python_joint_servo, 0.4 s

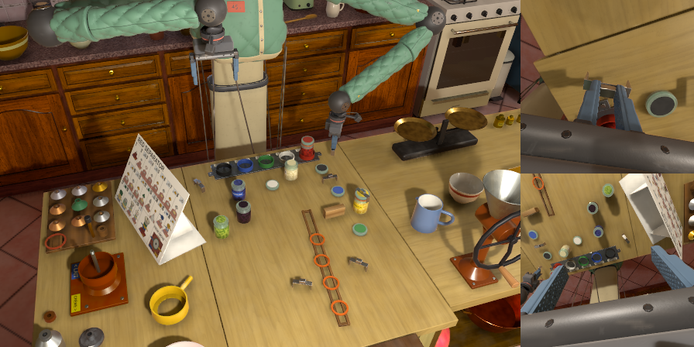R joints 96 53 -82 125 -80 98 -107, 613 -190 578, 0 0 -100, 0 -100 0, 110. L joints 38 71 -93 132 39 -66 136, 364 322 63, 0 0 -100, 90 -45 0, 19. Torso joints 941. Base. Camera 1899 -335 1297, -74 16 -65, 22 98 0
right.servo_j([1.671, 0.923, -1.427, 2.180, -1.397, 1.718, -1.867])
right.gripper.move(0.110)
left.servo_j([0.669, 1.232, -1.619, 2.297, 0.684, -1.154, 2.381])
left.gripper.move(0.019)
torso.move(0.941)
base.move(0.000, 0.000, 0.000)

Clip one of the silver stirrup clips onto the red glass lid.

right.servo_j([1.670, 0.923, -1.427, 2.179, -1.397, 1.718, -1.868])
left.servo_j([0.801, 1.243, -1.628, 2.454, 0.778, -1.299, 2.147])
left.gripper.move(0.000)
